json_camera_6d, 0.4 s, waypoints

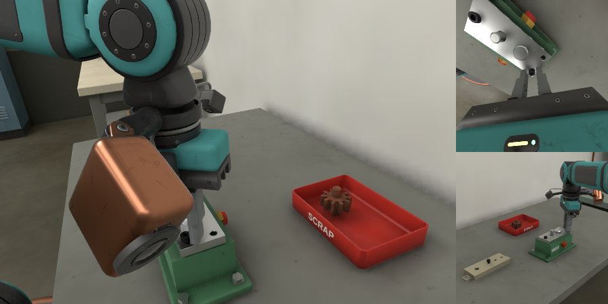R -51 92 364, 6 91 42, 96 6 -27, 19. Camera 323, -7 -91 -42
{"arm": {"position": [-0.051, 0.092, 0.364], "rotation": [0.265, -0.416, 0.870, 0.962, 0.057, -0.266], "gripper": 0.019}}

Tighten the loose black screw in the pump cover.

{"arm": {"position": [-0.052, 0.091, 0.364], "rotation": [-0.708, -0.251, 0.660, 0.703, -0.343, 0.623], "gripper": 0.019}}
